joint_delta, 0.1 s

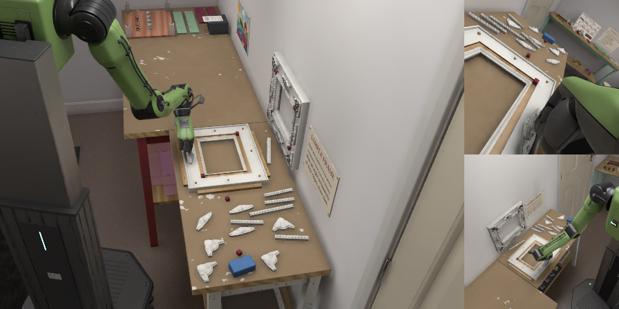R joints 11 17 61 -106 154, 324 -383 57, 0 0 -100, -95 -32 0, 0, tips 23 45 81, 17 49 125, 7 43 74, -10 40 66. Torso joints 920. Base. Camera -998 -690 1171, 76 8 -64, 13 -99 3

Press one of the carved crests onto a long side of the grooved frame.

R506498474524502500t498499499i500498500m500499500r500500500 B500500500
